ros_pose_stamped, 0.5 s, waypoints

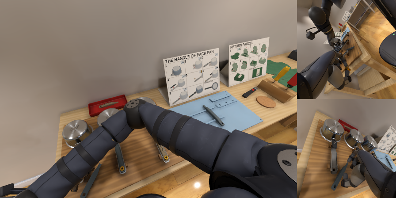R 335 153 863, 0 1 -100, 86 -51 0, 23, tips 14 22 108, 17 76 109, 6 43 74, -10 40 66, -22 39 60. L 299 367 857, 30 -30 -91, 1 95 -31, 5, tips 17 -33 107, 21 -59 108, 7 -45 63, -10 -42 56, -22 -42 50. Base. Head -23 46. Camera 124 -31 1401, 64 -27 -72, -39 -92 0
right_pose: {position: {x: 0.3352, y: 0.1529, z: 0.8633}, orientation: {x: -0.870, y: -0.494, z: -0.003, w: 0.002}}
right_gripper: {position: 0.0230}
right_thumb: {thumb_x: 0.0143, thumb_y: 0.0217, thumb_z: 0.1080}
right_index: {index_x: 0.0175, index_y: 0.0762, index_z: 0.1091}
right_middle: {middle_x: 0.0057, middle_y: 0.0432, middle_z: 0.0743}
right_ring: {ring_x: -0.0099, ring_y: 0.0399, ring_z: 0.0658}
right_little: {little_x: -0.0216, little_y: 0.0389, little_z: 0.0598}
left_pose: {position: {x: 0.2993, y: 0.3672, z: 0.8568}, orientation: {x: -0.017, y: 0.976, z: -0.157, w: 0.150}}
left_gripper: {position: 0.0046}
left_thumb: {thumb_x: 0.0174, thumb_y: -0.0327, thumb_z: 0.1068}
left_index: {index_x: 0.0206, index_y: -0.0595, index_z: 0.1083}
left_middle: {middle_x: 0.0065, middle_y: -0.0450, middle_z: 0.0627}
left_ring: {ring_x: -0.0097, ring_y: -0.0425, ring_z: 0.0557}
left_little: {little_x: -0.0221, little_y: -0.0420, little_z: 0.0505}
base: {forward: 0.0000, left: 0.0000, turn_left: 0.000}
head: {pan: -0.400, tilt: 0.799}

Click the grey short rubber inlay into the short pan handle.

right_gripper: {position: 0.0124}
right_thumb: {thumb_x: 0.0115, thumb_y: 0.0303, thumb_z: 0.1080}
right_index: {index_x: 0.0208, index_y: 0.0704, index_z: 0.1111}
right_middle: {middle_x: 0.0062, middle_y: 0.0432, middle_z: 0.0736}
right_ring: {ring_x: -0.0099, ring_y: 0.0399, ring_z: 0.0654}
right_little: {little_x: -0.0214, little_y: 0.0390, little_z: 0.0594}
left_pose: {position: {x: 0.2992, y: 0.3670, z: 0.8569}, orientation: {x: -0.017, y: 0.976, z: -0.157, w: 0.150}}
left_gripper: {position: 0.0000}
left_thumb: {thumb_x: 0.0181, thumb_y: -0.0437, thumb_z: 0.1007}
left_index: {index_x: 0.0210, index_y: -0.0477, index_z: 0.1007}
left_middle: {middle_x: 0.0065, middle_y: -0.0450, middle_z: 0.0626}
left_ring: {ring_x: -0.0098, ring_y: -0.0426, ring_z: 0.0555}
left_little: {little_x: -0.0218, little_y: -0.0420, little_z: 0.0504}
head: {pan: -0.402, tilt: 0.798}
